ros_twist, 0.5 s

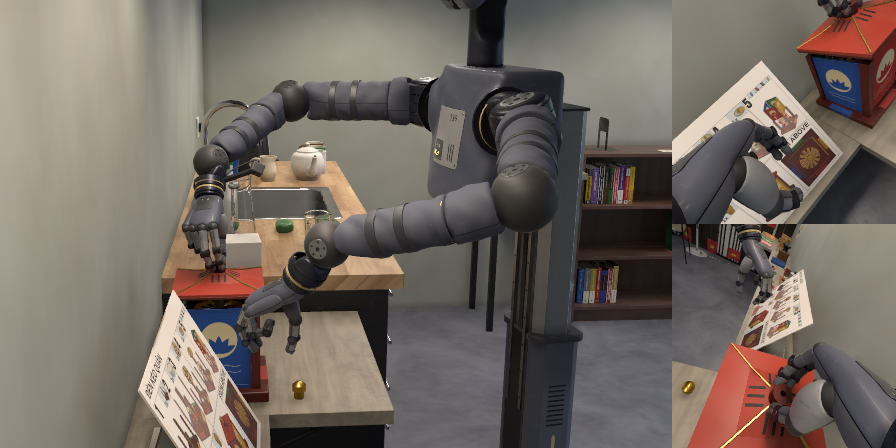R 570 -59 259, -13 14 -98, 41 91 8, 19, tips 15 29 124, 24 62 125, 6 64 125, -10 43 56, -22 42 51. L 521 250 203, -7 -12 -99, -87 50 0, 44, tips 15 -17 124, 23 -76 126, 6 -77 126, -10 -40 66, -22 -39 59. Base. Camera 771 1583 735, -25 -94 -23, -97 26 1

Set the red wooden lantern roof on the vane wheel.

right_twist: {linear: {x: 0.001, y: 0.000, z: -0.012}, angular: {x: 0.00, y: 0.00, z: 0.00}}
right_gripper: {position: 0.004}
right_thumb: {thumb_x: -0.001, thumb_y: -0.002, thumb_z: 0.002}
right_index: {index_x: 0.000, index_y: 0.000, index_z: 0.000}
right_middle: {middle_x: -0.001, middle_y: 0.002, middle_z: 0.001}
right_ring: {ring_x: 0.000, ring_y: 0.000, ring_z: 0.000}
right_little: {little_x: 0.000, little_y: 0.000, little_z: 0.000}
left_twist: {linear: {x: 0.000, y: 0.000, z: 0.000}, angular: {x: 0.00, y: 0.00, z: 0.00}}
left_gripper: {position: 0.044}
left_thumb: {thumb_x: 0.000, thumb_y: 0.000, thumb_z: 0.000}
left_index: {index_x: 0.000, index_y: 0.000, index_z: 0.000}
left_middle: {middle_x: 0.000, middle_y: 0.000, middle_z: 0.000}
left_ring: {ring_x: 0.000, ring_y: 0.000, ring_z: 0.000}
left_little: {little_x: 0.000, little_y: 0.000, little_z: 0.000}
cmd_vel: {linear: {x: 0.000, y: 0.000}, angular: {z: 0.000}}
